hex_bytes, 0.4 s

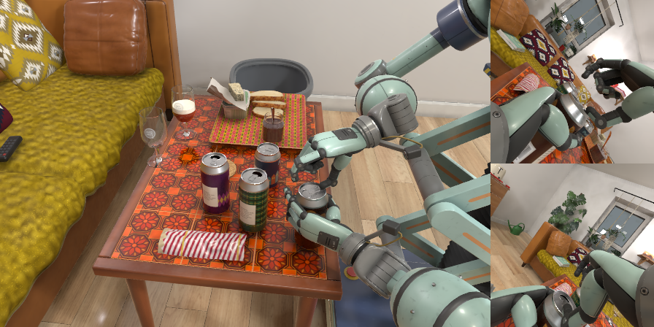R 129 469 561, -47 87 -13, -83 -48 -27, 38, tips 15 11 113, 15 83 115, 6 44 74, -10 40 66. L 147 529 597, -3 1 100, 100 3 3, 43, tips 16 -26 123, 21 -100 125, 4 -67 125, -12 -78 121. Camera 641, 1 60 80, 100 -1 0

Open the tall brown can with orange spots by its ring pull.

7F97FE7FB800800800CBB800800800800800800800800800800800800800800800800800800B6D800800800800800800800800800800800800
